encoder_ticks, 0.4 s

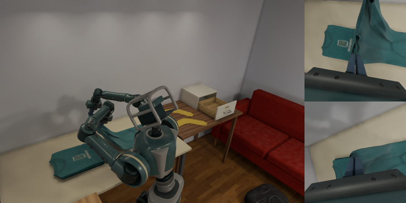R joints 104 24 -93 56 -94 78 65, 680 -197 1079, 42 1 -91, -49 -84 -24, 3. L joints 112 -1 -95 78 -92 85 47, 501 -89 1079, 42 0 -91, -49 -84 -23, 4. Torso joints 374. Base. Camera -357 874 1944, 38 -80 -46, -89 -45 5
3228,2327,993,2685,983,2936,2791,3,3324,2032,966,2940,1006,3011,2586,4,374,0,0,2048

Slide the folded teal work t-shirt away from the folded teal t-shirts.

3232,2323,995,2683,982,2936,2792,0,3330,2033,967,2938,1007,3018,2580,7,374,0,0,2048
